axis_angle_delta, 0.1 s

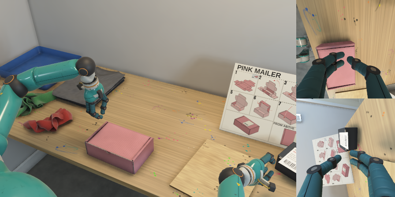R 701 -479 130, 89 -19 -41, -41 8 -91, 20, tips 0 -19 145, 12 18 146, -12 18 146. L 554 172 159, 14 0 -99, 99 2 14, 5, tips 0 12 145, 12 -11 147, -12 -10 147. Base. Camera -125 -661 954, 63 53 -57, 62 -78 -4

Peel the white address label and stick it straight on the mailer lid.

right position: 2.5 -2.7 -2.3; rotation: -0.09 -1.00 0.00 4.7; gripper: 2.0; thumb: 0.0 0.0 0.0; index: 0.0 0.0 0.0; middle: 0.0 0.1 0.0
left position: 0.0 0.0 0.0; gripper: 0.6; thumb: 0.0 0.1 0.0; index: 0.0 0.0 0.0; middle: 0.0 0.0 0.0
base: 0.0 0.0 0.0
